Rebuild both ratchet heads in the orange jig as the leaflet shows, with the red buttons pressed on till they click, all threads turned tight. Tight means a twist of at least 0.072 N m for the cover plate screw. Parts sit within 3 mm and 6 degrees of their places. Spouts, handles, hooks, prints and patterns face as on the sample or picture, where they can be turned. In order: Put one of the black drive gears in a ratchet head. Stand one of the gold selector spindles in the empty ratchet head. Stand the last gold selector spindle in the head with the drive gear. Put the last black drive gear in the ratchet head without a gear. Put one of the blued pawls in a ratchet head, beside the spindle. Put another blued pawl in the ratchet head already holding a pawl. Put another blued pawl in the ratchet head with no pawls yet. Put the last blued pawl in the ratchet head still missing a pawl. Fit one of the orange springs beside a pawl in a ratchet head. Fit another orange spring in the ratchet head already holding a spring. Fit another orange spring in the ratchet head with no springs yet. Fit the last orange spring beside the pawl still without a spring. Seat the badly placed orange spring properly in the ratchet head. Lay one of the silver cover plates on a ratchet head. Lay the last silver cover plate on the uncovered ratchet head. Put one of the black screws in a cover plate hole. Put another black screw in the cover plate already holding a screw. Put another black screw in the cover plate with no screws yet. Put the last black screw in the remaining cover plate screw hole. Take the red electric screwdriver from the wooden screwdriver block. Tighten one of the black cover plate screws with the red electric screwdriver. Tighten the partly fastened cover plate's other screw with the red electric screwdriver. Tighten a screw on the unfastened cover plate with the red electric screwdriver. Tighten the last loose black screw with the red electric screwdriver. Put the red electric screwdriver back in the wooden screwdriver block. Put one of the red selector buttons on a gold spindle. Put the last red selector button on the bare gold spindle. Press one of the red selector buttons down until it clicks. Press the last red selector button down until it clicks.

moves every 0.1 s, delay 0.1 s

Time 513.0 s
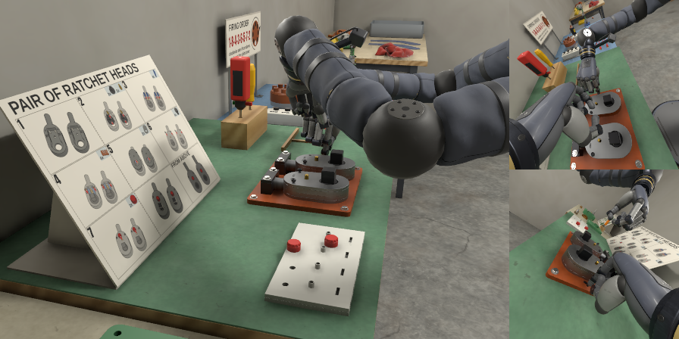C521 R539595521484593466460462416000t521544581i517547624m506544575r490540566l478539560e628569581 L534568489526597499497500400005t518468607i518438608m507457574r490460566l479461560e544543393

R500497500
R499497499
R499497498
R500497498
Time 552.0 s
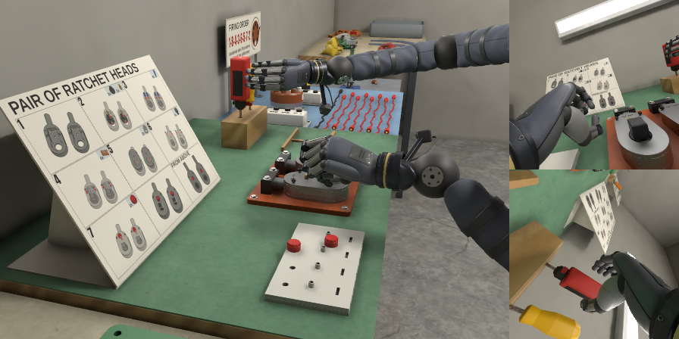C521 R497560566404500530470500404066t515507624i521587625m504588625r488588622l472590609e627545590 L524581462441561552571571498005t518468607i518438608m507457574r490460566l479461560e625609393

R479500506
R482500505
R488500504
R494499502
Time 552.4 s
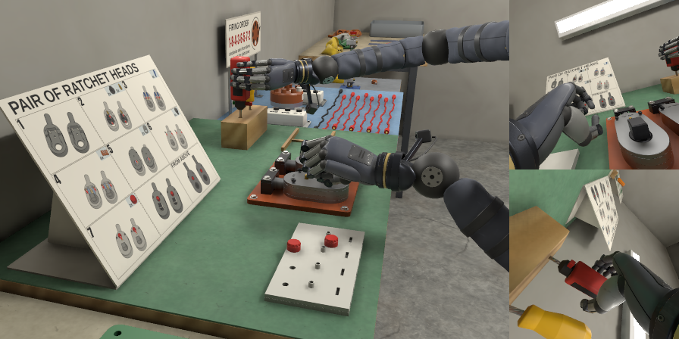C521 R490560568404500529471500404066t515507624i521587625m504588625r488588622l472590609e620542587 L524581462441561552571570498005t518468607i518438608m507457574r490460566l479461560e625609393

R498500501
hold
hold
Rt500504500i500495500m500496500r500496500l500497500
Rt500505500m500495500r500495500l500496500
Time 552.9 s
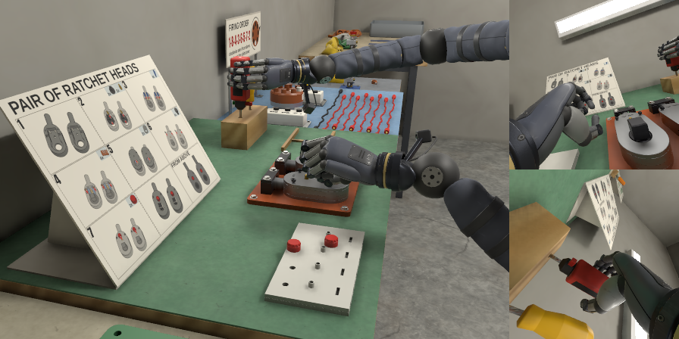C521 R489560568404500530470500404064t515507624i521586625m504587625r488587622l472589609e619542587 L524581462441561552571571498005t518468607i518438608m507457574r490460566l479461560e625609393

Rt500505500i500495500m500495500l500497500
Rt500505500i500495500m500495500r500495500l500501499
Rt500504500i500495500m500495500r500495500l499503498
Rt500504500i500495500m500495500r500495500l499504498
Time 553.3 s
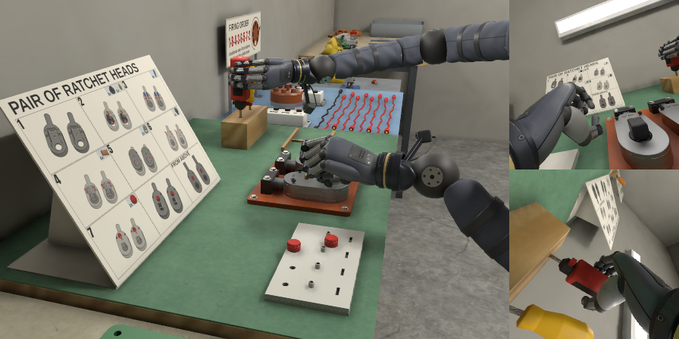C521 R489560568404500530470500404050t515514624i521578625m504579625r488580622l473582611e619542587 L524581462441561552571571498005t518468607i518438608m507457574r490460566l479461560e625609392

Rt500504500i500495500m500495500r500495500l499508498
Rt500504500i500495500m500495500r500495500
Rt499504500i500495500m500495500r500495500
Rt499504500i500495500m500495500r500495500
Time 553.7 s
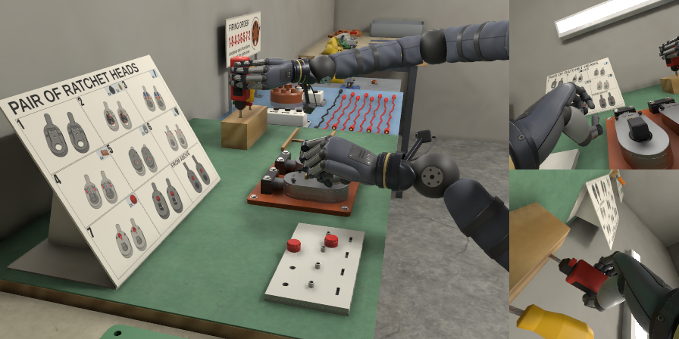C521 R489560568404500530470500404041t515518624i521573625m504574625r488574622l472590609e619542587 L524581462441561552571571498005t518468607i518438608m507457574r490460566l479461560e625609392

Rt500499500i501500500m500495500r500494500
Rt500501500i500499500m500499500r500494500
Rt501518496i500492498m500497498r500497499
Rt503536489i499483495m500493497r500496499l500499500
